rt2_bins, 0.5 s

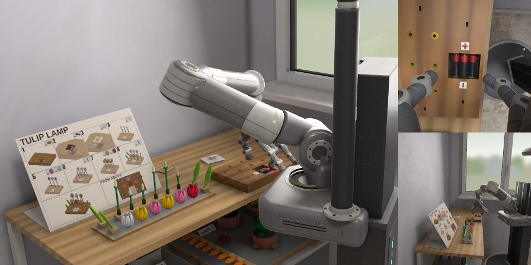R 320 -277 878, -7 -18 -98, -94 35 0, 80, tips 0 -60 176, 30 125 157, 0 43 178, -30 125 157. Base. Camera -342 1381 1608, 45 -83 -33, -89 -46 -6

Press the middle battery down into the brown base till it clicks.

0 128 128 128 128 128 128 173 128 140 128 128 128 128 128 122 128 128 128 128 128 128 128
